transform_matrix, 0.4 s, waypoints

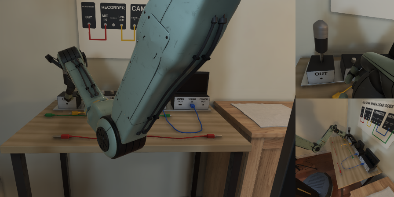R 644 -411 885, 45 -6 -89, -8 -100 2, 13, tips 22 34 129, 23 79 131, 8 52 90, -13 48 80. Base. Camera 60 289 1163, 32 -90 -30, -94 -34 3
matrix: 0.888 -0.079 0.453 0.644 -0.059 -0.997 -0.058 -0.411 0.456 0.024 -0.889 0.885; gripper: 0.013; thumb: 0.022 0.034 0.129; index: 0.023 0.079 0.131; middle: 0.008 0.052 0.090; ring: -0.013 0.048 0.080
base: 0.000 0.000 0.000

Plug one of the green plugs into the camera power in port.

matrix: 0.869 0.158 0.468 0.723 0.154 -0.987 0.049 -0.375 0.470 0.030 -0.882 0.844; thumb: 0.022 0.033 0.128; middle: 0.008 0.053 0.089; ring: -0.013 0.049 0.079
